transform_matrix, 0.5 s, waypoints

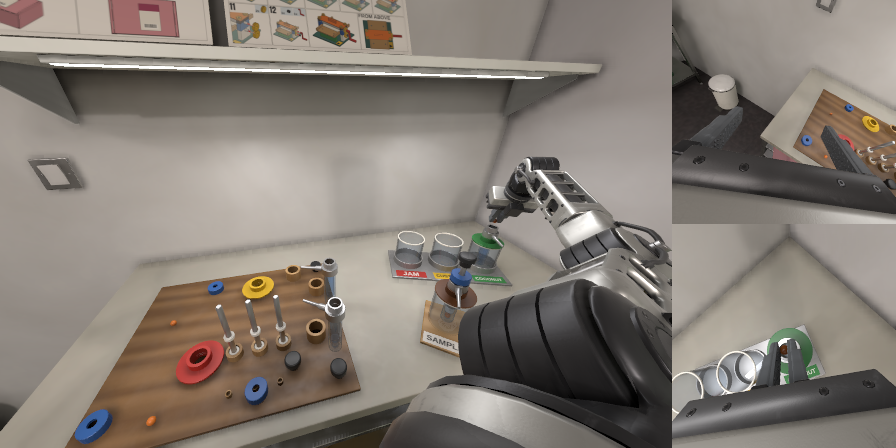R 149 -862 1053, 23 -47 -85, -90 -44 0, 11. L 450 247 1169, 82 -17 -54, -20 -98 1, 110. Base. Head -48 29. Camera 101 -67 1370, 59 -65 -48, -74 -67 0
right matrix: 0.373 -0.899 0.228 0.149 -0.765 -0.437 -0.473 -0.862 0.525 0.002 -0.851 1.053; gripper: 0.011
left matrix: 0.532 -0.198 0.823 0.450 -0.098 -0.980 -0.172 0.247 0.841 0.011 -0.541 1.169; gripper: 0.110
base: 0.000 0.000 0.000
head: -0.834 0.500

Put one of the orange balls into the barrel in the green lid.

right matrix: 0.370 -0.899 0.233 0.148 -0.768 -0.437 -0.468 -0.861 0.523 -0.006 -0.852 1.040; gripper: 0.000
base: 0.000 0.000 0.001
